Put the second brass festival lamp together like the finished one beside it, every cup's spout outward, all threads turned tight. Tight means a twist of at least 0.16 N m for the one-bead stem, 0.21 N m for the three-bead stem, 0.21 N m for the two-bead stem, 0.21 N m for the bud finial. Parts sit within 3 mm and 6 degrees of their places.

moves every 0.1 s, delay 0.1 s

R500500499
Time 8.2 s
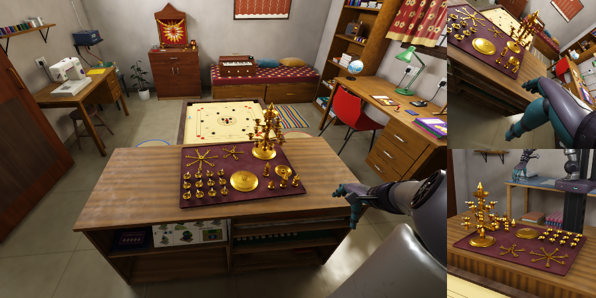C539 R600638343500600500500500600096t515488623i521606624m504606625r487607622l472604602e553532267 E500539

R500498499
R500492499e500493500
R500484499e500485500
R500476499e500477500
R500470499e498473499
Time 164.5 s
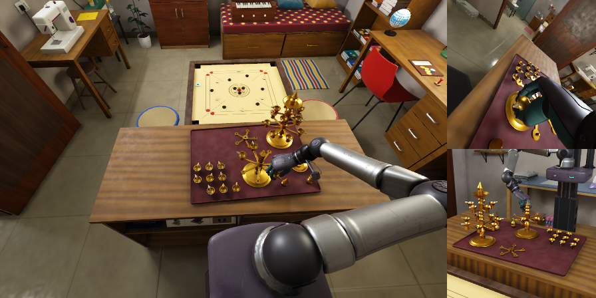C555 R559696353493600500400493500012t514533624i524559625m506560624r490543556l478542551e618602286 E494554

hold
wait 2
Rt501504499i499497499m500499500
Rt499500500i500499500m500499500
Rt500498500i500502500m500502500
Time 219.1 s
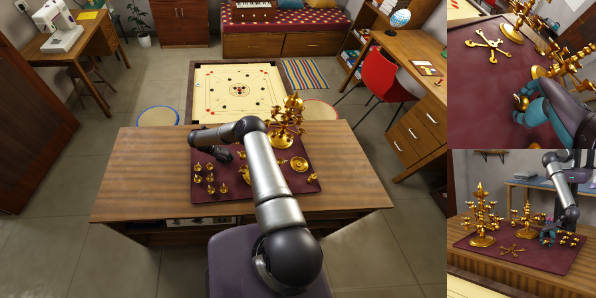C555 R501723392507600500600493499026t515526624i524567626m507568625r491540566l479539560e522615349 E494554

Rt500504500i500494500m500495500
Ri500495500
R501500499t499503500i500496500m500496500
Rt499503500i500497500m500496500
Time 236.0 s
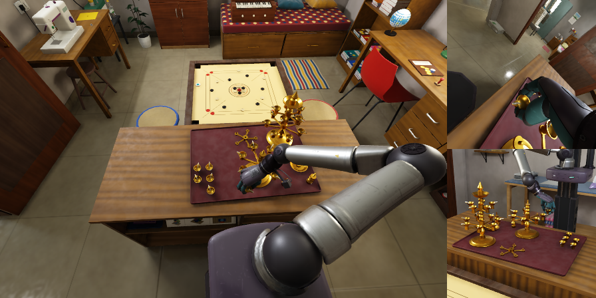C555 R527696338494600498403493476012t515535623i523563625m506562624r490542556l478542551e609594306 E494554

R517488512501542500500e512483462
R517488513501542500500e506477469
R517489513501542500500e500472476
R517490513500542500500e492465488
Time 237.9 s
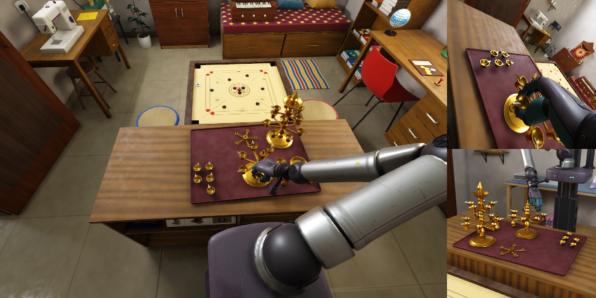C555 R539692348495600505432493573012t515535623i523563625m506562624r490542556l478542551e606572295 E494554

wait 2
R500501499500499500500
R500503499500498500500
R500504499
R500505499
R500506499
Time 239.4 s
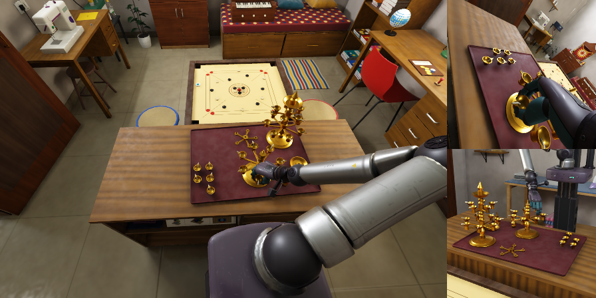C555 R540697348495600505430493571012t516535623i523563625m506561624r490542556l478542551e607577297 E494554

Rt501506499i500496499m500498500
Rt500502500i500499500m500499500
Rt500499500i500501500m500501500
R499499499t500497500i500503500m500503500
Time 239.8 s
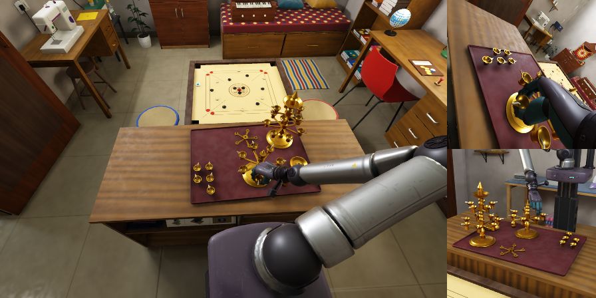C555 R540697348495600505430493571013t516534624i524563625m506562625r490542556l478542551e607577297 E494554

Rt500495500i500505500m500505500
Rt500487500i500512500m500513500r500500503l501498502
Rt499488500i500509500m500511500r500499504l500499503
Rt499491500i500506500r500500505l501498505
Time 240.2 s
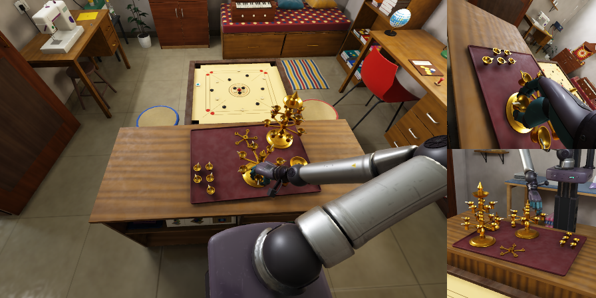C555 R539696348495600505430493571032t516525624i524572625m506571625r490542558l478541552e607577298 E494554

Rr500500504l500499503
Rr500500503
Rr500500502l500500502
Rr500500502
hold
Rl501500502
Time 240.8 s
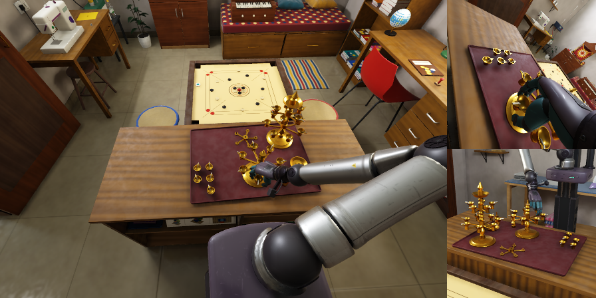C555 R539696348495600505430493571041t515519624i524575625m506575625r490542564l478540558e607577298 E494554

Rr500499501
hold
Rr500499501
R500493499r500499501
R499482499500498500500
R498472500500490500500
R497468501500478500500
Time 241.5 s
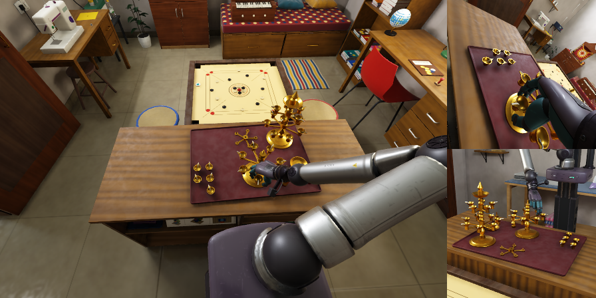C555 R539694348495600505430493571041t515519624i524575625m506575625r490540566l479539559e607575296 E494554

R498469503500467500500
R499472504500460500500
R499475505500458500500
R498477505500456500500
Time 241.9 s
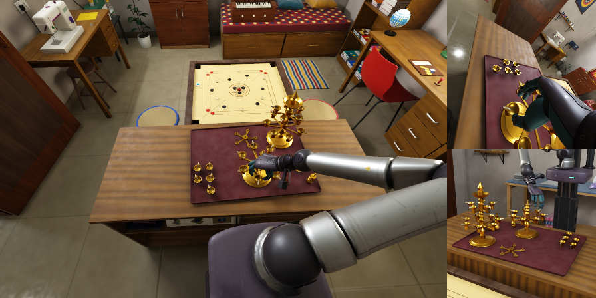C555 R538684349494600503411493546041t515519624i524575625m506575625r490540566l479539559e614581285 E494554

R497479505500456500500
R495480505499456500500
R493481507499456500500
R491482509499456500500
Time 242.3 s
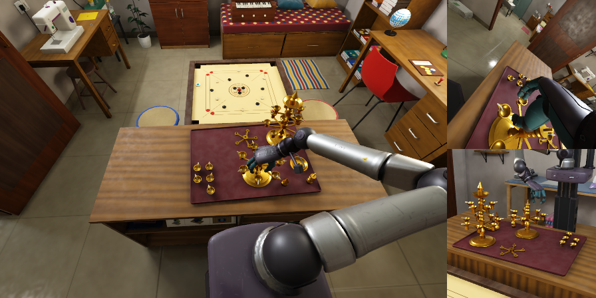C555 R538677351493600500400493496041t515519624i524575625m506575625r490540566l479539559e616592290 E494554

R488484513500457500500
R485487516500457499500
R480490520500457499500
R476494525500457499500e455512563
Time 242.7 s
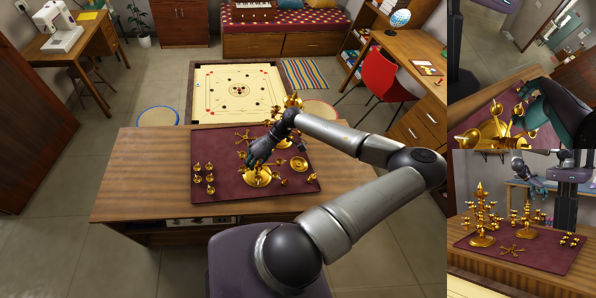C555 R534672355494600497415493448041t515519624i524575625m506575625r490540566l479539559e609595307 E494554

R471497531500458500500
R465501537500458500500
R461505542500458499500
R459509546500457499500
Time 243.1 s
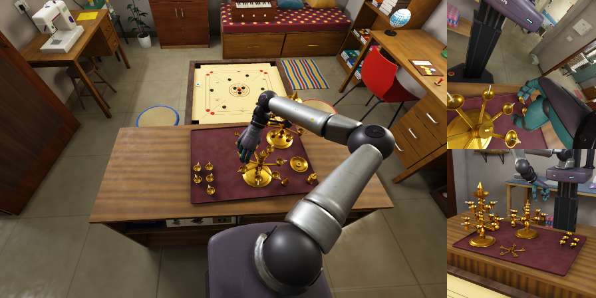C555 R526670365496600495450494414041t515519624i524575625m506575625r490540566l479539559e592600328 E494554

R462511548500457499500
R467514547500456499500e404507538
R475517547501456499500e404502527
R483519546502456500500e407501519
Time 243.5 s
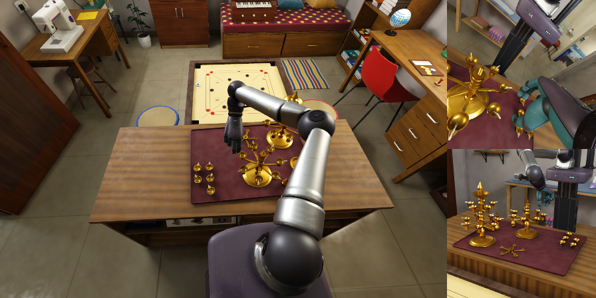C555 R513674381499600493498493400041t515519624i524575625m506575625r490540566l479539559e563604345 E494554

R491520547502456500500e415510510
R499523546502456500500e427520504
R507525545501456500500e438527500
R514528544501456499500
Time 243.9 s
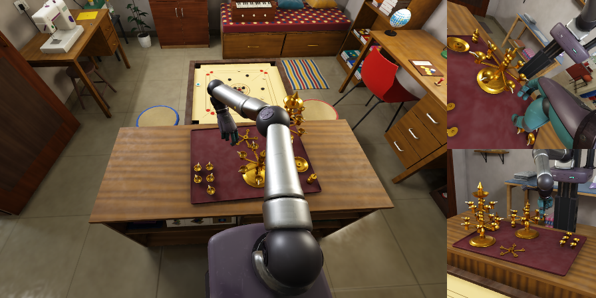C555 R509681396502600494547494412041t515519624i524575625m506575625r490540566l479539559e535607350 E494554

R521530544501456499500
R527533543502456500500
R531533543502456500500
R532533541502456500500
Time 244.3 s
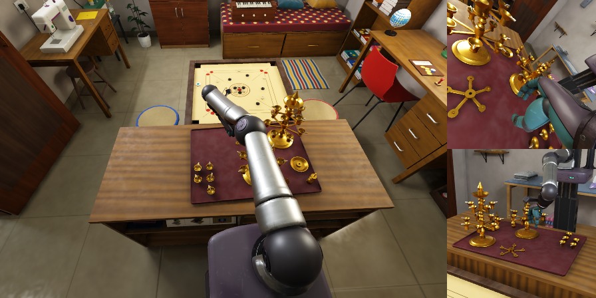C555 R514691411504600496584494445041t515519624i524575625m506575625r490540566l479539559e521616349 E494554

R531531538501456500500
R528529533501456500500
R525525528501456500500
R522520522501455501500
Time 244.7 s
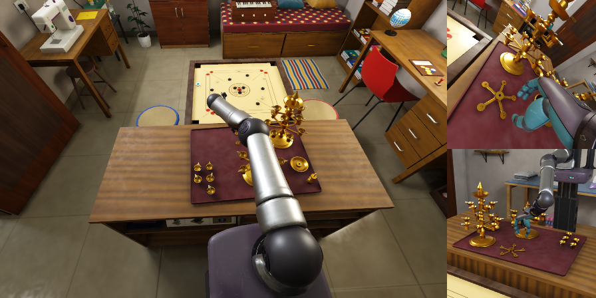C555 R523701424506600498600494493041t515519624i524575625m506575625r490540566l479539559e526617349 E494554

R519515516501455501500
R516512510501456501500
R513508505501456501500
R510505501501456501500
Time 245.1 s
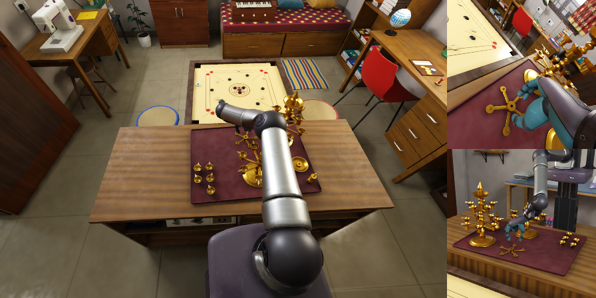C555 R529707431506600501590494543041t515519624i524575625m506575625r490540566l479539559e538610350 E494554

R509503498500456501500
R507503496500456501500
R506506496500461501500
R505512496500468501500
